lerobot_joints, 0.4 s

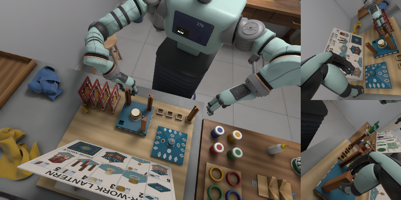R joints 69 42 -33 90 134 -112 -13, 506 -98 954, 0 0 -100, -25 97 0, 27, tips 12 20 104, 18 59 105, 3 59 105. L joints 77 84 -33 113 127 -91 40, 484 233 1104, 0 0 -100, -77 64 0, 39, tips 12 -14 105, 18 -65 106, 3 -65 106. Torso joints 195. Base. Camera 807 140 1543, -46 -20 -87, -50 86 7
{"right_j1.pos": 68.7, "right_j2.pos": 42.3, "right_j3.pos": -33.0, "right_j4.pos": 90.3, "right_j5.pos": 134.1, "right_j6.pos": -111.6, "right_j7.pos": -12.7, "right_grip.pos": 34, "right_thumb_x.pos": 12.5, "right_thumb_y.pos": 19.7, "right_thumb_z.pos": 104.2, "right_index_x.pos": 18.0, "right_index_y.pos": 59.4, "right_index_z.pos": 104.9, "right_middle_x.pos": 3.3, "right_middle_y.pos": 59.3, "right_middle_z.pos": 105.1, "left_j1.pos": 76.9, "left_j2.pos": 83.7, "left_j3.pos": -33.1, "left_j4.pos": 113.1, "left_j5.pos": 126.7, "left_j6.pos": -91.5, "left_j7.pos": 39.7, "left_grip.pos": 48, "left_thumb_x.pos": 12.1, "left_thumb_y.pos": -13.5, "left_thumb_z.pos": 104.6, "left_index_x.pos": 17.8, "left_index_y.pos": -64.7, "left_index_z.pos": 106.0, "left_middle_x.pos": 3.1, "left_middle_y.pos": -65.1, "left_middle_z.pos": 105.5, "t1.pos": 195.4, "forward.pos": 0.0, "left.pos": 0.0, "turn_left.pos": 0.0}

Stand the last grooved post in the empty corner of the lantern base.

{"right_j1.pos": 76.1, "right_j2.pos": 41.6, "right_j3.pos": -34.1, "right_j4.pos": 90.2, "right_j5.pos": 138.5, "right_j6.pos": -113.3, "right_j7.pos": -6.1, "right_grip.pos": 34, "right_thumb_x.pos": 12.5, "right_thumb_y.pos": 18.6, "right_thumb_z.pos": 104.2, "right_index_x.pos": 18.0, "right_index_y.pos": 59.5, "right_index_z.pos": 104.9, "right_middle_x.pos": 3.4, "right_middle_y.pos": 59.4, "right_middle_z.pos": 105.0, "left_j1.pos": 76.9, "left_j2.pos": 83.7, "left_j3.pos": -33.1, "left_j4.pos": 113.1, "left_j5.pos": 126.9, "left_j6.pos": -91.5, "left_j7.pos": 39.6, "left_grip.pos": 48, "left_thumb_x.pos": 12.2, "left_thumb_y.pos": -13.3, "left_thumb_z.pos": 104.6, "left_index_x.pos": 17.8, "left_index_y.pos": -64.8, "left_index_z.pos": 105.9, "left_middle_x.pos": 3.1, "left_middle_y.pos": -65.2, "left_middle_z.pos": 105.5, "t1.pos": 194.9, "forward.pos": 0.0, "left.pos": 0.1, "turn_left.pos": 0.0}
